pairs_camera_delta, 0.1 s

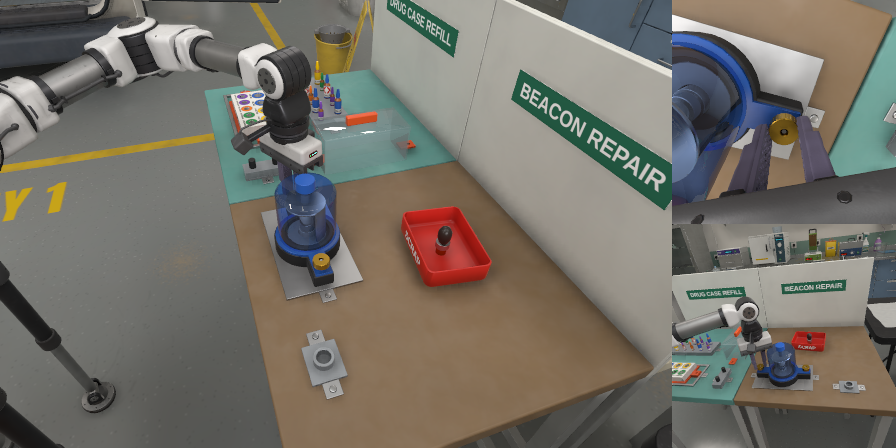R -77 -61 779, 0 73 68, -73 -46 50, 25. Camera 1322, 1 -74 -68

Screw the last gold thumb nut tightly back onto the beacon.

position x=-1 y=+1 z=-1 rotation rx=+0.2 ry=+19.1 rz=+18.3 grip=-10
